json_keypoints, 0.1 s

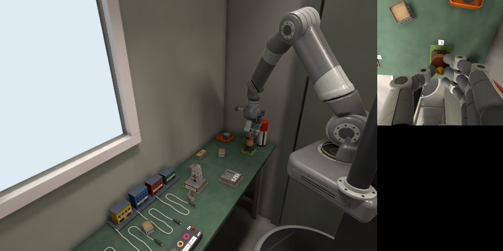R 537 -35 794, 0 0 -100, 44 -90 0, 17, tips 0 -21 176, 30 15 177, 0 19 178, -30 15 178. Camera -240 778 1361, 80 -42 -42, -48 -87 -5
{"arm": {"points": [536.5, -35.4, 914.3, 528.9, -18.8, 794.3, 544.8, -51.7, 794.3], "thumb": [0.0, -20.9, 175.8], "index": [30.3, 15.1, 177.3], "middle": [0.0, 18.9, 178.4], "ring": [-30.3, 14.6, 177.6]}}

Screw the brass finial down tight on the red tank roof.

{"arm": {"points": [537.5, -35.1, 913.1, 537.3, -24.2, 793.1, 537.3, -46.0, 793.1], "thumb": [0.0, -16.4, 174.4], "index": [30.3, 14.9, 177.3], "middle": [0.0, 14.7, 176.7], "ring": [-30.3, 15.2, 177.3]}}
